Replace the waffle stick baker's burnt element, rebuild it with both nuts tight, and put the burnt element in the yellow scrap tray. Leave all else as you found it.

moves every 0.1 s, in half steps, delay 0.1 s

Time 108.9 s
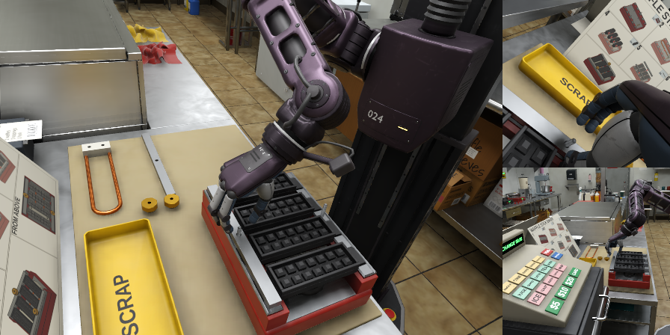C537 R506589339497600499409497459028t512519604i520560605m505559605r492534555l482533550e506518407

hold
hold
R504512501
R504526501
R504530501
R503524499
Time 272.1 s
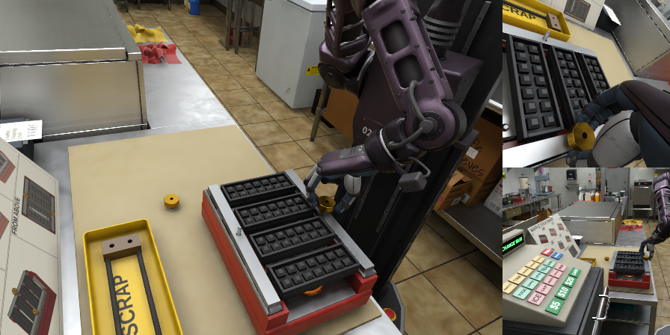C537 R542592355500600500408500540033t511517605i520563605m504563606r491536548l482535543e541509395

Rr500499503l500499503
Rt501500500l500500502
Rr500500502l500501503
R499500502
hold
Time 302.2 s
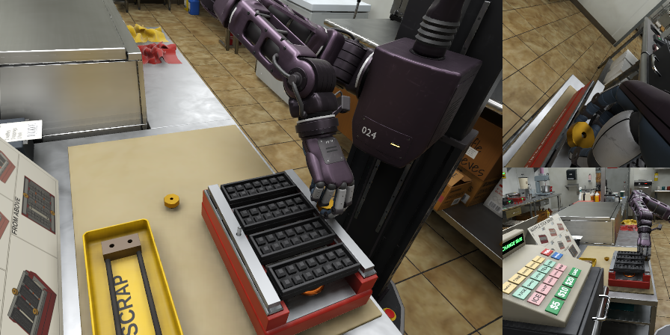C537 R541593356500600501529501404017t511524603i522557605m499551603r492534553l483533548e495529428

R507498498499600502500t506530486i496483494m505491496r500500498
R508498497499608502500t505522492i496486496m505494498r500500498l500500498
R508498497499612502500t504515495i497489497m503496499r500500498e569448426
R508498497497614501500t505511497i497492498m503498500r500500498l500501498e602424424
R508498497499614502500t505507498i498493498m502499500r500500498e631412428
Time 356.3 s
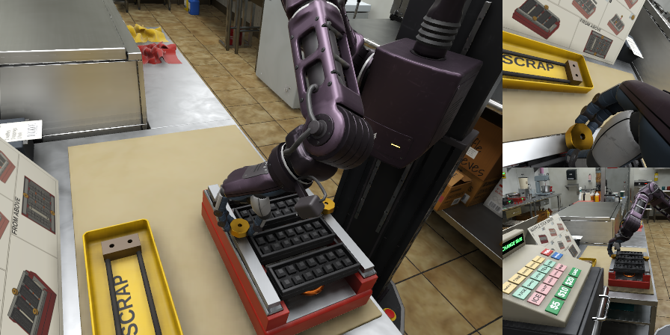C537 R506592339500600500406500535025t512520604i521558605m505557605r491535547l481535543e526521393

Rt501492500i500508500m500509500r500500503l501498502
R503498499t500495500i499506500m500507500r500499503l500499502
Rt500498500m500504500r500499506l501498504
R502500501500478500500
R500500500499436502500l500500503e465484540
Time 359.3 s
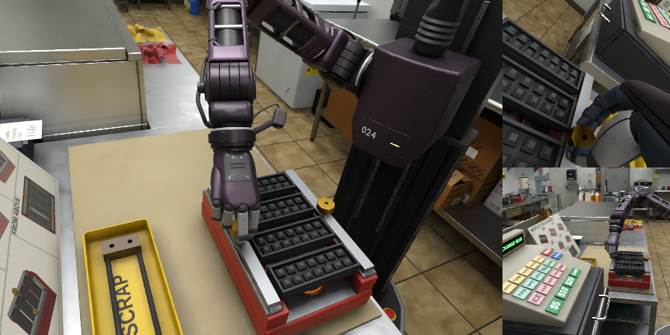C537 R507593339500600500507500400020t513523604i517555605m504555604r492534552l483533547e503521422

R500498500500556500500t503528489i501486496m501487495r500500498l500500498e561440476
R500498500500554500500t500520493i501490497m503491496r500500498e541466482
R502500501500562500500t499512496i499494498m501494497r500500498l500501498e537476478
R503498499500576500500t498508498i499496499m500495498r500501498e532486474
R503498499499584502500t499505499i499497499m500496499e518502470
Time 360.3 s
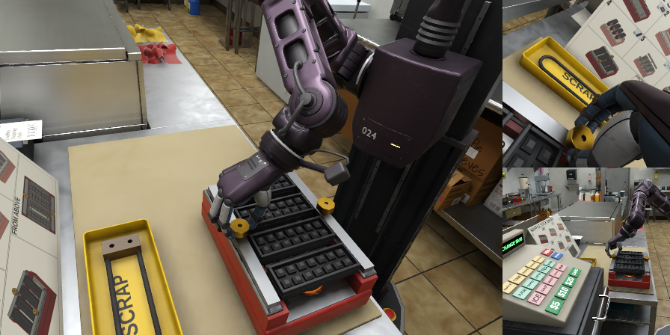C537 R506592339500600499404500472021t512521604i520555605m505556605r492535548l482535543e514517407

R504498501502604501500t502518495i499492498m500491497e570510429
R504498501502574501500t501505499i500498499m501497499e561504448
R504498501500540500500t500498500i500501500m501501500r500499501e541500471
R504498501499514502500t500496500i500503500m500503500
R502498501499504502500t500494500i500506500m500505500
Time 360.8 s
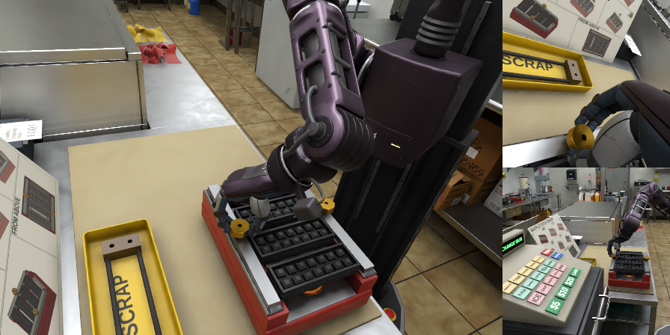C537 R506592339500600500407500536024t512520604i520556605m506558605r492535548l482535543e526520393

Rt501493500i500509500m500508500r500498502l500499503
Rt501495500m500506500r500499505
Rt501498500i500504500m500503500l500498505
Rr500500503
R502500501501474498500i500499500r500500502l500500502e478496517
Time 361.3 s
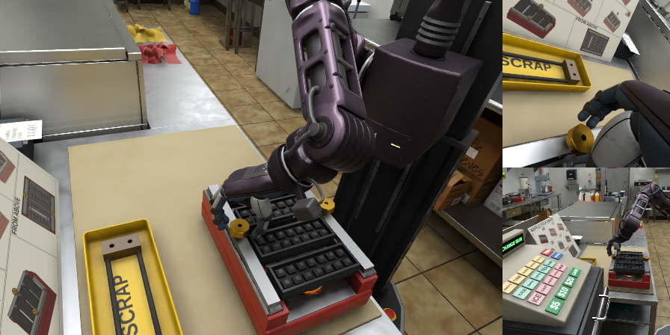C537 R506592339499600500407500537039t512514604i520565605m506565605r492534553l482533548e527520392

R501500503501432498500r500500502l501500501
R502502505500400500500l501500501e438482566
R505500504500390500500e416500579
R504498501500388500500r500500501l500500501e406520584
R500498500500388500500
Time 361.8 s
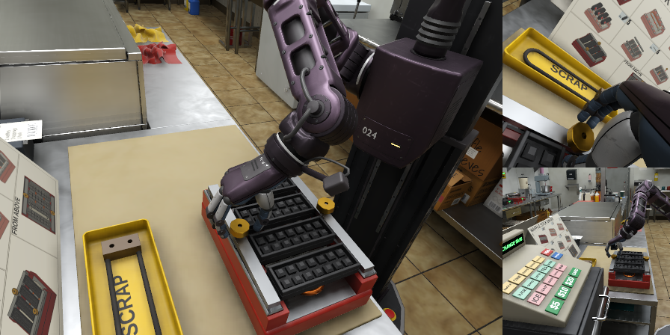C537 R506593339500600501408500460038t513514604i520564605m506565605r492534555l482533549e511520408

R500500500498390499500
R504500501499390497500e440532573
R501500503501392498500
R502498501500398500500
R501498498498402499500e444592534
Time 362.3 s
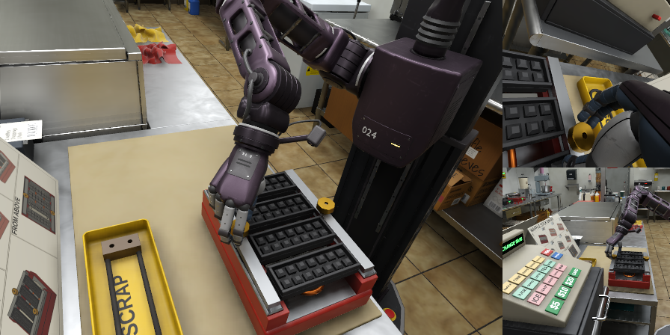C537 R506592339499600501477501403038t513514604i520564605m506565605r492533555l482533550e497528424

R501500496498400499500e444624517
R497502501501400498500
R499502502501394498500
R502500501501390498500t500505500i500495500m500495500
R504500500501386498500e521536429
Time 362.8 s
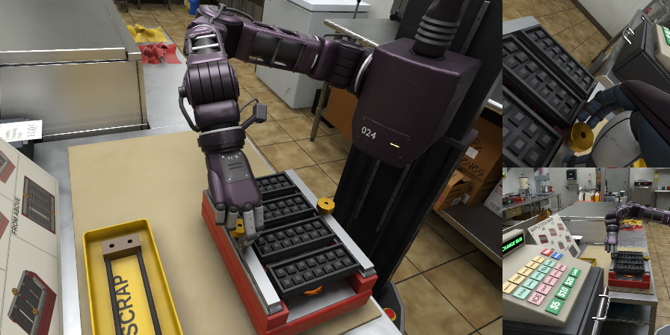C537 R506593339500600501562501422037t513515604i520563605m506564605r492533555l482533550e489552422

R504500500500394500500i500495500m500495500e535500421
R505500498498420499500t500504500i500495500m500494500e538472435
R504498500t500503500i500495500e530450462
R502496501499526502500t500503500m500496500e502446518
R499498502501580503500t501510498i499495499m499495498
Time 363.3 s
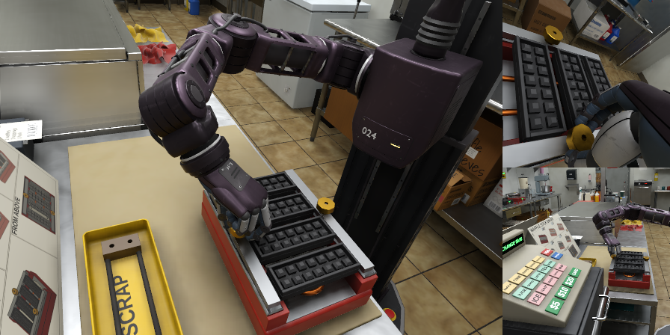C537 R506593339500600500591500459025t513519604i521556605m506557606r492533555l482533550e495546411

R499498502502608501500t503530489i498486495m499485493r500500498l500500498
R502498501500616500500t506542477i496478491m499477488l501500498
R503498499499614502500t505536481i497479491m499478489r500500497
R505498498497608501500t503534483i497480492m501479490l501500498
R503498497498590499500t501530487i498482494m505485494r500500498e584378481
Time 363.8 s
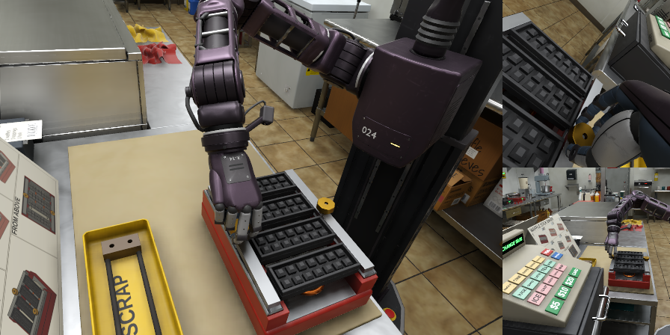C537 R506593339500600501519501402018t515524604i521555605m501553604r492533552l483533548e498526423

R504498500498568499500t499525490i497485495m503488495r500500498l500500498e586404471
R506498502500558500500t500520494i497489497m499490497r500500498l500500498e564442473
R506500502500556500500t501512497i498492498m500494498r500500498e544468481
R504500501502566501500t504508498i498494498m501495498r500500498l500500498e537478476
R504500501501576503500t504505499i498495499m501496499r500501498l500501498e530488473
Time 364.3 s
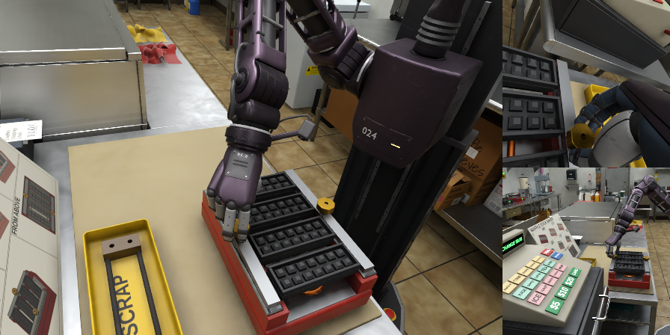C537 R506593339501600500464501407021t510522604i520557605m505556605r492533550l482533545e513512417

R504500500499586502500t503503499i499495499m500497499l500501499e514504469
R504500500499598502500t503507498i499493498m500495498e500524461
R505500498499608502500t503512497i499490497m500493497r499501500l500501500e492542450
R505498498502612501500t503518495i498488497m500491497r499501499e506544436
R505498498502612501500t504525492i498486496m499489496
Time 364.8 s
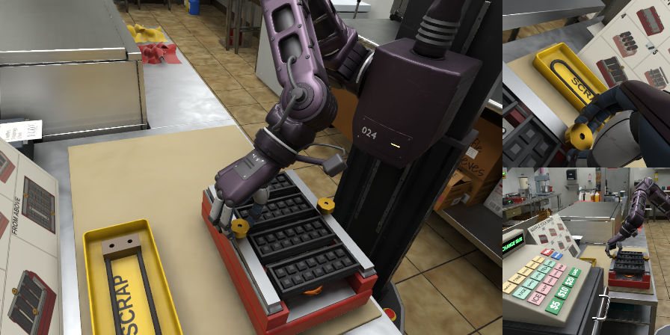C537 R506593339501600500406500466021t511521604i520555605m506555605r492535548l482534544e515517407

R504500500502612501500t505526491m499489496r500501499l500501499e553524424
R505498498499600502500t503516496i499492498m500494498e563516432
R505498498499570502500t501502500i499499500m501499500r500500501l500499500e556508451
R505498498500534500500t501498500i500502500m501502500r500499501l500499501
R503498499500514500500t502496500i500504500m500504500e518500488
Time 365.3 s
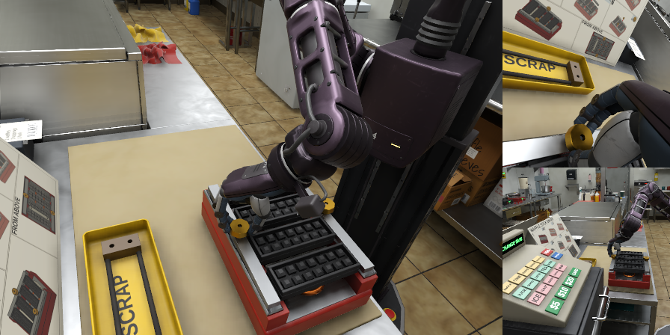C537 R506592339500600499406500535023t509520604i521556606m506556606r492535548l482534543e526520393

R503500499t502492500i500509500m500508500r500500501l500500501
Rt503492500m499509500r500499502l500500502
Rt502496500m500506500r500499505l500499503
Rt501500500i499502500
R502500501502496501500l501498503
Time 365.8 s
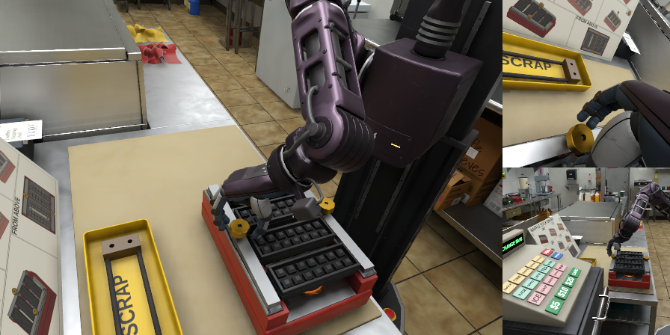C537 R506593339500600499407500537039t512513604i521565606m506565605r492533553l481533546e527520392

R502500501502466501500r500500502e474494522
R502500501500424500500r500500502l501499502
R503498503501398498500e434484571
R505498504501388498500e413506580
R504498501500388500500l500501501
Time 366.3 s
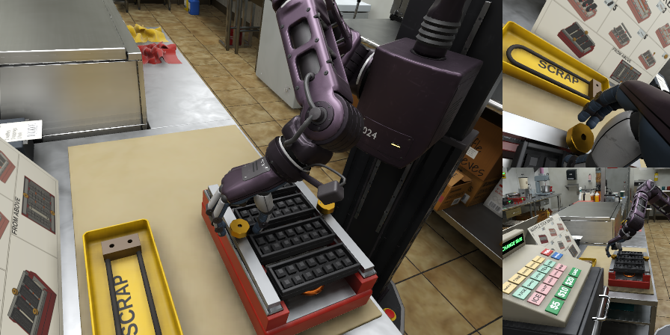C537 R506593339500600501401500485038t512514604i520565606m506565605r492533555l482532549e520518400

R500500500498388499500
R502500501498390499500
R502498501498390499500
R502500501500394500500
R500500500500398500500
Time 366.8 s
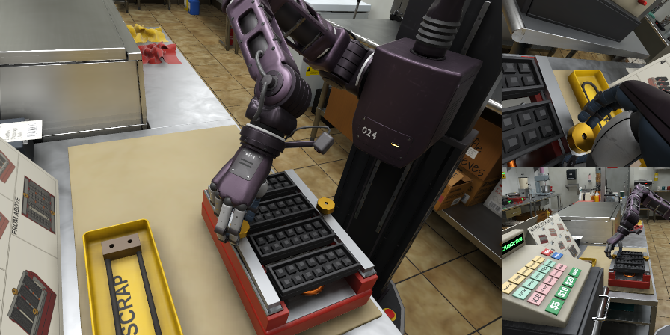C537 R506592339499600500457500410038t512514604i520565606m506565605r492533555l482533550e501524420

R501500498499402497500e445594530
R501498498499402497500e447622516
R497500501501398498500
R499502502501394498500
R504500500500390500500t500509500i500494500m499494500
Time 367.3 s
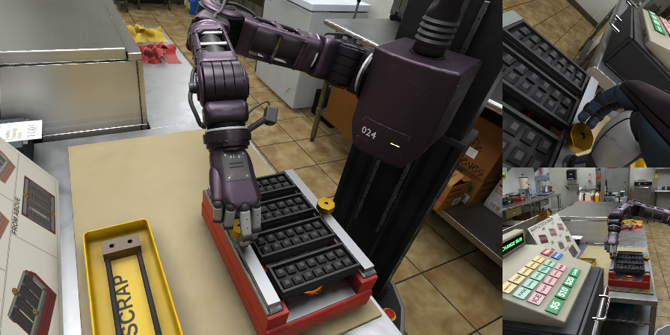C537 R506593339499600500549501413038t512514604i520565606m506565605r492533555l482533550e489550424

R504500500500388500500t500510500e523536425
R504500500500398500500t500504500i500494500e535500421
R504500500501426498500t500503500i500494500m500494500e539462438
R503498499500456500500t501510497i500494498m500495498e534450457
Rt503532487i498484494m500485493r500501498l500500498
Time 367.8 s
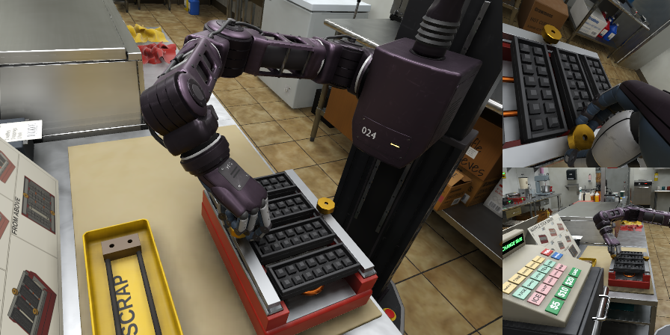C537 R506593339501600500595499468024t514520605i520557606m505557606r492533555l482533550e496549409

R502498501499512502500t504542478i497480492m499481490r500500497
R503498499501560503500t503537481i498482493m499483492l501500498
R503496499501598503500t503538479i498481492m500481491r500500498l501501498
R501496496499616502500i498480492m501481491r500500498
R501496496498620499500t502534482i497483493m500482491r500500498l500500498e508416563
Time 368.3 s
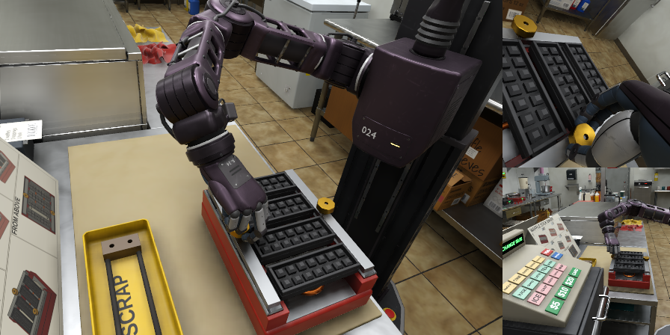C537 R506593340499600501573501431019t515524604i521555604m506557605r492534552l483533547e493544416

R503498497498618499500t501530486i497486495m497485494r500500498l500500498
R503498497498610499500t500523491i497490497m498489496r500500498
R501498498497588501500t500519493i498493498m499491497r500500498l500500498
R498498499499568502500t501516495i498495499m500493498r500501498e583414468
R498498499500558500500t502515495m500492497l500501498e554454476
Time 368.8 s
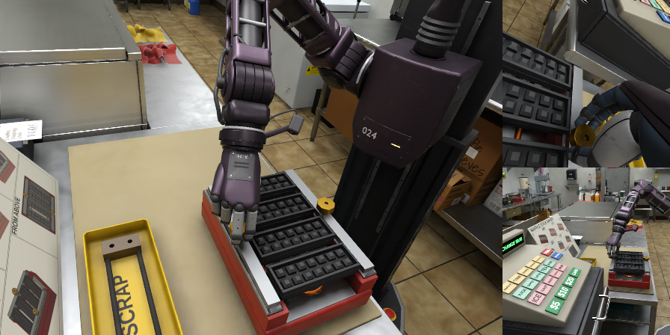C537 R507593339500600500487500401020t512523604i520555605m505558605r492534549l482534544e509514419

R498498499500554500500e532478483
R496498500499536502500t504518494i499493498m500490496r500501499
Rt504522492i498490497m499487495
R497498501t505524491m499487495
Rt505527490i498487496m499484494r499501499
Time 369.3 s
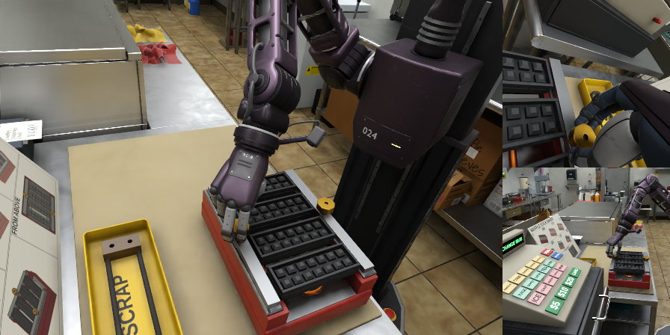C537 R507593339500600500463499407020t511523604i520555605m505558605r492535547l482535543e514511416

Rt505526490
R497498501502522501500e505498493
R497500501502560501500t505525491i497489497m499486495e510502480
R497500501500580500500t505522493i497491497m499487495e506510472
R497498501499556502500t505520494i497492498m499489497
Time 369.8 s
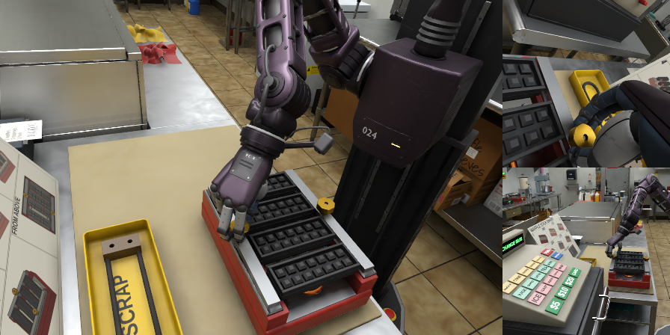C537 R507593339500600500442500419020t511523604i521554605m506558605r491536547l482535543e515511415

Rt506517495i498493498m499490497
Rt507515496i498495499m499492498
Rt508513497i498497499m499493498
R497500503500504500500t508510498m499494498
R497500503500536500500i499497499m500493497e492516488
R497500503503576499500t505512497i499496499e488538465
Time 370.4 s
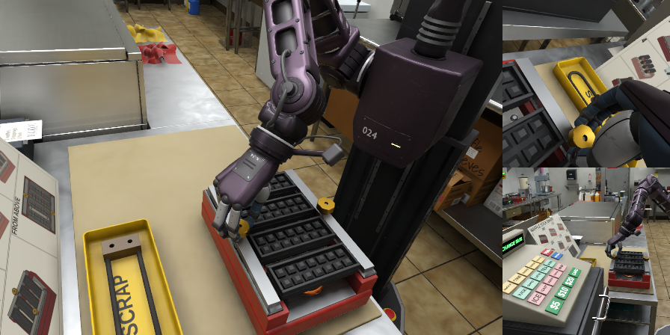C537 R507593339500600499428499431022t513522605i520555605m505558606r491536547l482535543e516513411

R499500502503576499500t504515496i499493498m500491497e488538463
R502500501500542500500t504519494i498491497
Rt505520494
R503500499t507520494
R503500499502500501500
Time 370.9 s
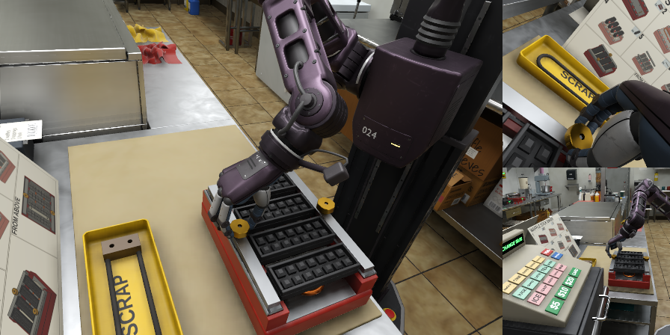C537 R506593339500600500407500464022t511521605i520556605m505555605r491536547l482535543e514517407

R503500499502498501500t505513497i499494499m500496499
R503500499500492500500t501503500i500499500m500499500e489508506
R503500499500486500500t500498500i500501500m500501500e480510512
Rt500496500i500503500m500503500
Rt500493500i500506500m500507500r500500501l500500501
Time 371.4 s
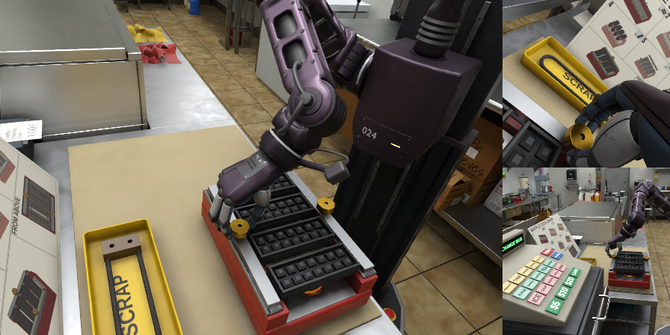C537 R506593339500600500409500458025t511520605i520557605m505556605r491536547l482535543e512518408

R504500500t501493500i500508500m500509500r500499503l500500502
Rt501496500i500506500m500506500l500499502
Ri500503500r500498505l501498505
Rt501506500i500497500m500498500r500499506l501498506
Rt501508500i500494500m500490500
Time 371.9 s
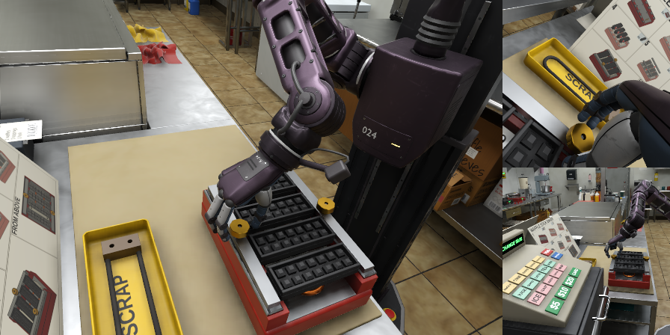C537 R506593339500600500409500458039t512513605i520565606m505565605r491534551l482533547e512518408

R502498501500502500500m500493500e490510503
R502500501500532500500t500506500i500494500m500495500e507510481
R500500500500574500500t500503499i500498499
R503498497500574500500t501520494i499491498m500492497r500500499l500501499
R505500498500540500500t505534485i498485495m499485493r500500497l501500498
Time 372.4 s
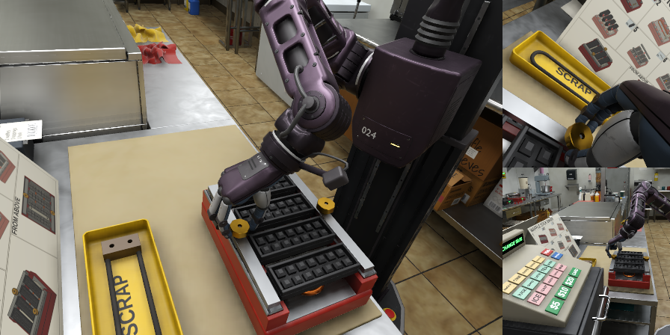C537 R506593339500600500401500487025t512520605i520558605m505557605r491534555l482532550e516521402

R502500501500512500500t506541477i497479492m499478489
Rt507536482i497482494m499480491l501500498
Rr500500498l501500498
R501498503500514500500t506533484i497484494m498482492r500500498l500500498e517494489
R499500502500554500500t506529487i498487495m499485493r500500498l500500498e547496462
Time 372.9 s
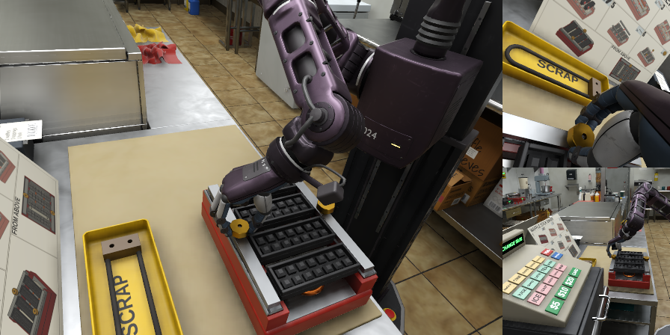C537 R506593339500600500400500497021t511524604i520556605m506557605r491534552l483533547e516521400

R501500503502580501500t505523491i498490497m499488495r500500498l500500498e574498443
R503498503502560501500t507519493i499493498m498490496r500500498
R503498503t509516495i498495499m498491497r500501498l500501498
Rt511515496i498493498m499490496r500501498
Rt509517495i498491498
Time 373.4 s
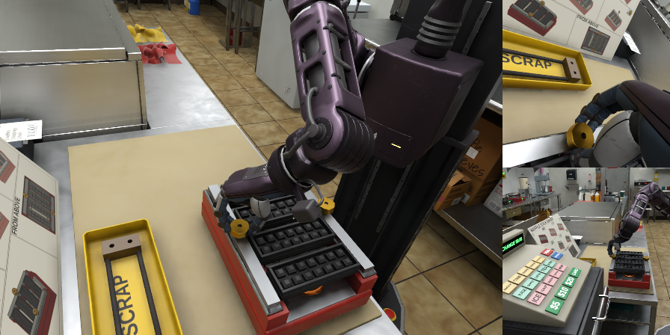C537 R506593339501600500407500537021t509523604i520557605m505556604r492534549l482533544e527521392

Rt508519494i499491497
R501498498499496502500t503509498i500496499m500496499
R501498498499488502500t499500500i500501500m500501500r500500501
R501498498500488500500t500497500i500503500m500503500
Rt500496500i500505500m500505500
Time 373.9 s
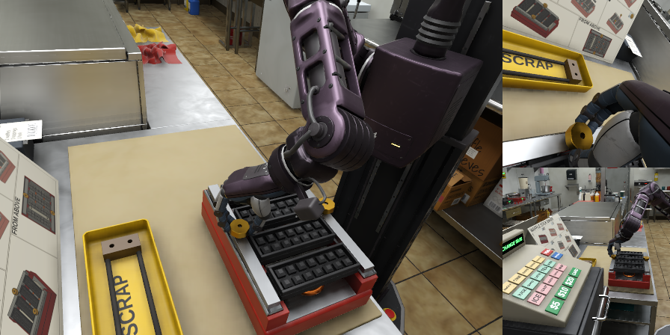C537 R506593339500600500405500532023t509522604i520558605m505556604r492535548l482534544e526520393

R501500498500498500500t502492500i500508500m500509500r500500502l500500501
Rt503493500i500505500m500507501r500500503
Rm500504501r500500503l500499504
R502498501500488500500t502498500r500500503e487498510
R502498501498450499500r500500503e465490536
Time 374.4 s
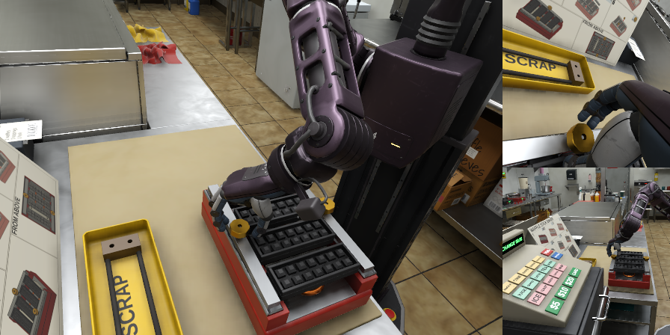C537 R506593339500600501404500528039t512514604i520565605m505565605r492535552l482533547e525520394

R501498503498412499500r500500502
R501498503498392499500r500500502l501500501e420498579
R503498503498390499500t500508500i500492500m500492500r500499502l500500502e404524583
R502500501498392499500t501509499i499496500m500496499r500499501
R502500501497400501500t500501500i500499500m500499500
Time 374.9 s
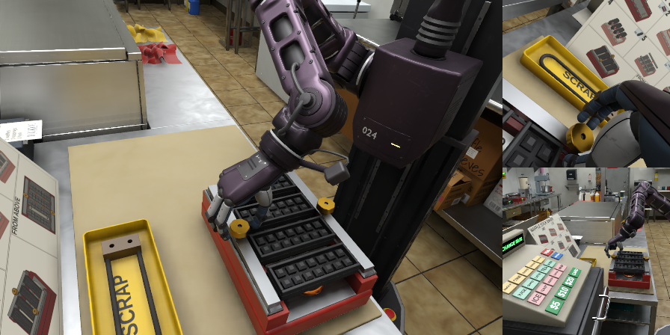C537 R506593339501600500412500453032t513517604i520561605m505561605r492534555l482533549e511520408

R502498501499426502500t500503500i500496500m500495500
R502498501500454500500t500497501m500496501
R503500499i500496500m500495500
R503500499501508498500t500508499i499496499m500496498
R504500500500554500500t503531489i498486496m499486494r500501498l501500499
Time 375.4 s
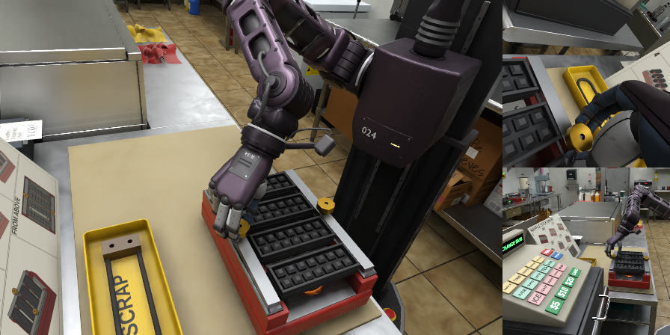C537 R506593339500600500440500420026t513519604i520557605m505557605r492534555l482533550e501525419

R504500500500580500500t506547473i497476490m499477487r500500497l501500498e544480446
R502498501499562502500t508547468i496474488m499474485
R502498501t511545471i494477489m499473485r500500498l501500498
Rt511539478i491481492m500478490r500500498l501500498
Rt511533484i493484494m500481492r500500498
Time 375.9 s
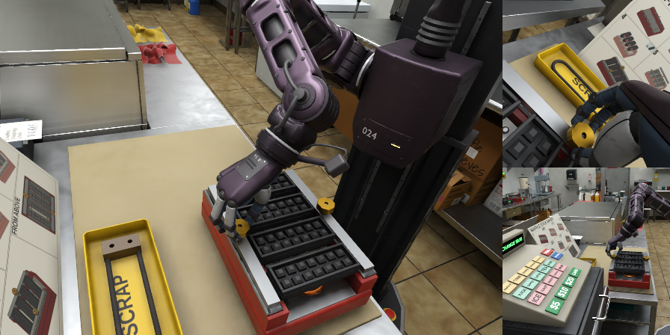C537 R506593339500600500414500449017t508524603i525552604m504556604r492534552l483533547e507522411

R500498500500502500500t510526490i492488496m500485495r500500498l500500498
R501498498500532500500t509519494i491491497m501490496r500500498l500500498
R500500500500576500500t509510498i494494498m501493498r500500498
R500500500500574500500t509508498i496495498m501495498r500500498l500500498e540500447
R504500500500540500500t508506499i498496499m500497499r500501498l500501499
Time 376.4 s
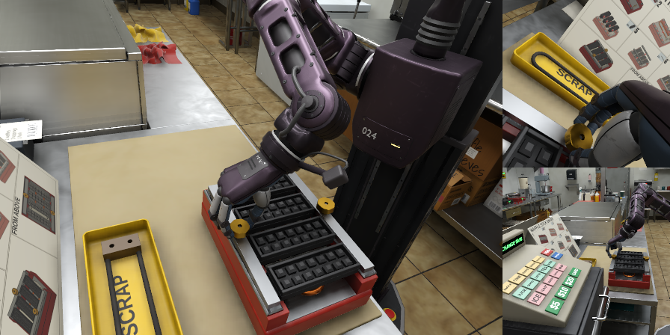C537 R506593339500600499402500482021t508522604i520555605m505554605r492533549l482533544e512522405

Rt507505499i499497499m500498499r500501499
Rt508508499i499496499m500496499r499502500l500501500
Rt509514497i498493498m500493498l500501500
R503500499500514500500t510520494i498489497m500490496e516496487
R503500499502554501500t510522493i498488497m499489496r500501499e553490458
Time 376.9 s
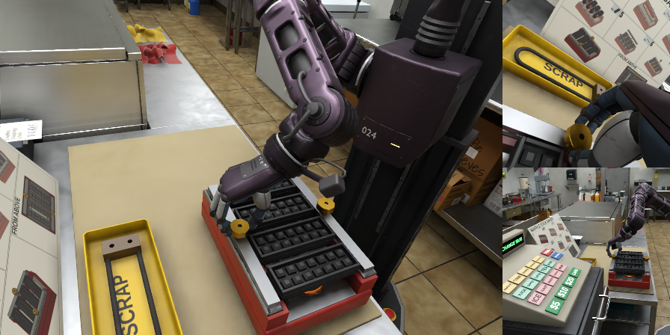C537 R506593339500600499401500487021t509521604i520556605m505555605r491535548l482534544e513522403

R503500497502580501500m499490496l500501499e572494442
R506498496499560502500t512520494i498490497
Rt515517495i498491497m500491497
R503498499500506500500t515513497i497492497m500492497
Rt513510498i497492498m500495498
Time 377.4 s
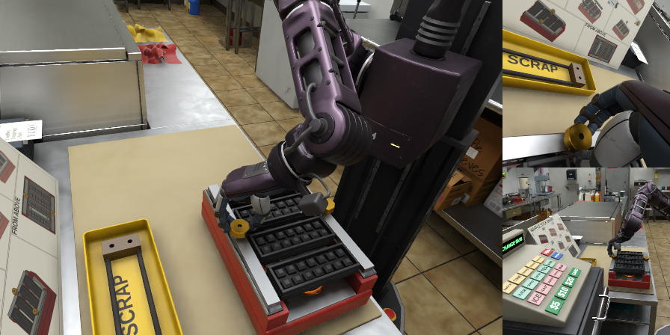C537 R506593340500600500404500527019t508523604i520556605m505552605r492536547l482535543e523521395

Rt510509498i498494498m500498499
Rt509508499i499494499m500499500
R500500494498494499500t504503500i500497500
R502500494500488500500t500499500i501500500m500499500
R502500494500488500500t501498500i500502500m500502500
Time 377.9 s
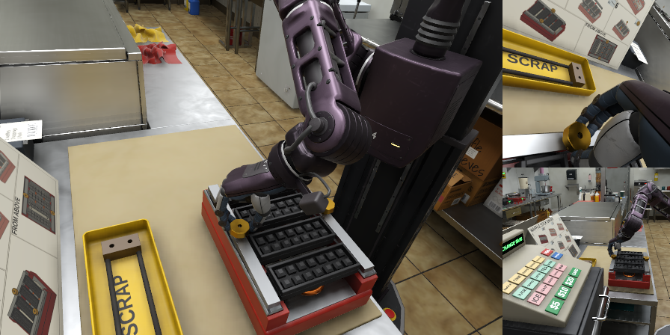C537 R506593340500600500403500524021t507522604i519557606m505553605r492536547l482535543e523521396

R502500494500492500500t501496500i500504500m500504500
R502500494t503491500i500508499m500511499r500499502l500500501
Rt505491500i500508499m501512499r500499503l500498504
Rt504495500i500504499m501511499l500499503
Rt503500500m501503500r500497503l501498504
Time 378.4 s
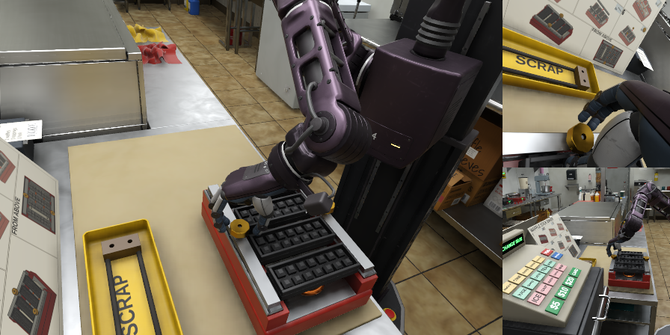C537 R506593339500600500402500521039t511513604i520566605m505565604r492535550l482534545e522520396

R502494501m500499501r500499505l500500503
R502478501i500499501m500497501
R501462509500498500500t500491501i500509501m500508501l500500501
R500454528500488500500t500479500i500520500m500521500l501499502e495462541
R499454553500478500500t500477499i500522499m500523500r500500501e487450566
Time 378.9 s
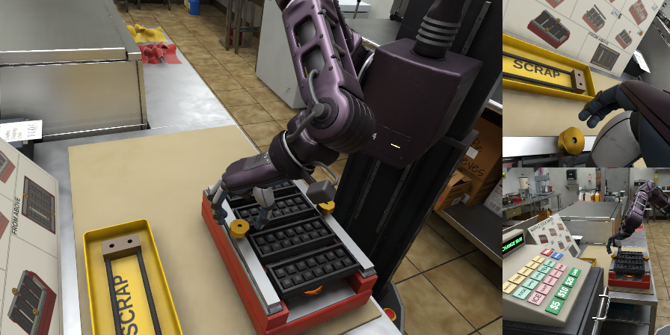C537 R506587341500600500402500518055t512506605i520574606m506574606r492534555l482533549e522517400

R498452578500466500500
R497454591500460500500
R496454599500456500500
R496456599500456500500
R498458600502456501500
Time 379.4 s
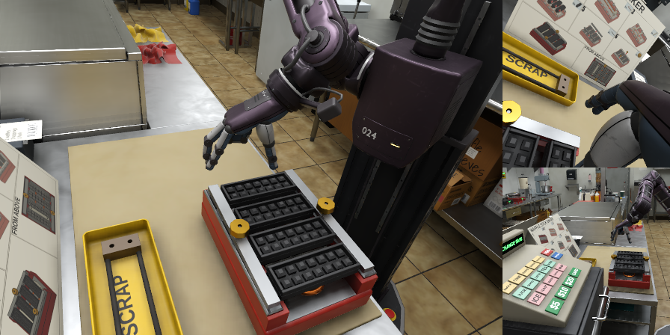C537 R505576361500600499401500487081t512490603i520589604m505589605r492534556l482532550e516507422

R498458600502456501500e473502648
R496460599503456499500e476520651
R496464593503458499500e467548642
R496472576503466499500e465562613
R496478554502476501500
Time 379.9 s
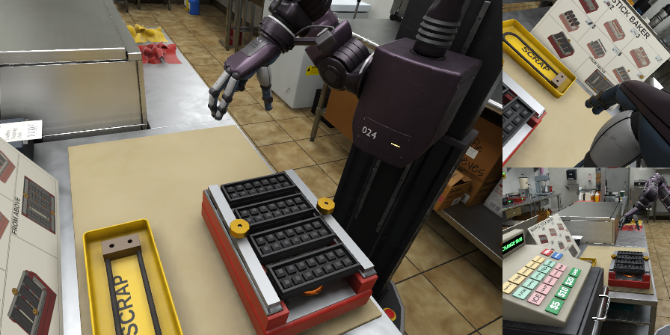C537 R504566387500600499414499449081t512490603i520589604m505589605r492534556l482532550e507513465

R499488525502488501500
hold
R503500499
hold
hold
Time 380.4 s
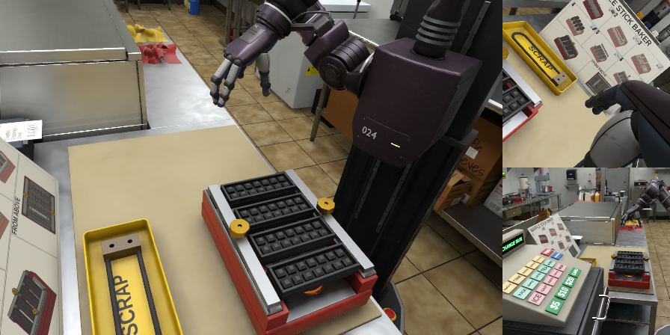C537 R504565391500600499417499444081t512490603i520589604m505589605r492534556l482532550e506516470

hold
hold
hold
hold
hold
